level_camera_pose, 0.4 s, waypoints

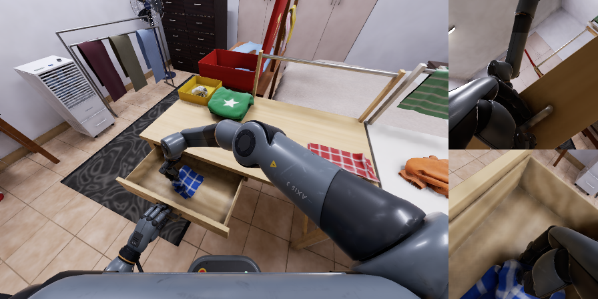R -216 628 349, 32 92 -20, -85 38 36, 0, tips 17 46 120, 25 59 125, 6 58 124, -13 53 121. L -219 610 184, 36 57 74, -23 82 -52, 22, tips 17 -27 124, 25 -66 125, 6 -66 125, -14 -66 121. Base. Head 0 50. Camera 1311, 0 77 64, 100 0 0
R446657337532592480415538536000t500500500i500500500m500500500r500500500 L445652296536557574477582448022t500500500i500500500m500500500r500500500 B500500500 E500500

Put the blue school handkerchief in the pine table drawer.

R444657338530594482414535537017t500483504i500503500m500504501r499510500 L445653296536557574477582448024m500497501
